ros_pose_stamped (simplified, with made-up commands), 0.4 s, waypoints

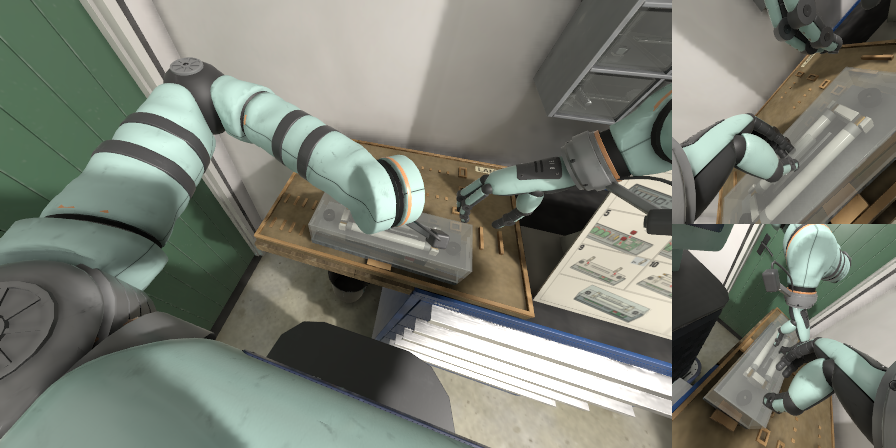R 357 -126 1145, 0 0 -100, 10 100 0, 32, tips 12 17 104, 20 62 105, 5 62 105. L 364 5 1073, 2 -3 -100, -100 7 -2, 5, tips 13 -30 104, 19 -48 105, 5 -48 105. Base. Head 18 52. Camera 92 23 1431, 54 19 -82, 31 -95 -2
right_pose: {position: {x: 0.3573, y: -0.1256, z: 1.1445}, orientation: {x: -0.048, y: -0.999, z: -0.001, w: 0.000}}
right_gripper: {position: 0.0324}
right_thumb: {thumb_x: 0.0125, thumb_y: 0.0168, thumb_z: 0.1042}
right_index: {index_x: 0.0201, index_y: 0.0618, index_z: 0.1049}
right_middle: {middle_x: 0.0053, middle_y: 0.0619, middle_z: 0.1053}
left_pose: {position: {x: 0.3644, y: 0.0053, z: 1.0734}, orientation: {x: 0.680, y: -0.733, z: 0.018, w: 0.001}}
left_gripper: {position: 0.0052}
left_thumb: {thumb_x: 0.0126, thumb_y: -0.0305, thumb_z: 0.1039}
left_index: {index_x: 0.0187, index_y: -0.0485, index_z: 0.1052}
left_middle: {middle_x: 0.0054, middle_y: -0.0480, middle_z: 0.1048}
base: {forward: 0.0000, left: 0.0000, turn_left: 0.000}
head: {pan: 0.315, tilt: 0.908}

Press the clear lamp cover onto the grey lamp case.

right_pose: {position: {x: 0.3584, y: -0.1254, z: 1.1443}, orientation: {x: -0.048, y: -0.999, z: -0.001, w: 0.001}}
right_gripper: {position: 0.0327}
right_thumb: {thumb_x: 0.0126, thumb_y: 0.0165, thumb_z: 0.1042}
right_middle: {middle_x: 0.0052, middle_y: 0.0611, middle_z: 0.1053}
left_pose: {position: {x: 0.3644, y: 0.0059, z: 1.0591}, orientation: {x: 0.681, y: -0.732, z: 0.015, w: 0.002}}
left_gripper: {position: 0.0000}
left_thumb: {thumb_x: 0.0185, thumb_y: -0.0683, thumb_z: 0.0790}
left_index: {index_x: 0.0155, index_y: -0.0264, index_z: 0.0936}
left_middle: {middle_x: 0.0037, middle_y: -0.0288, middle_z: 0.0937}
base: {forward: 0.0000, left: 0.0001, turn_left: 0.000}
head: {pan: 0.314, tilt: 0.908}
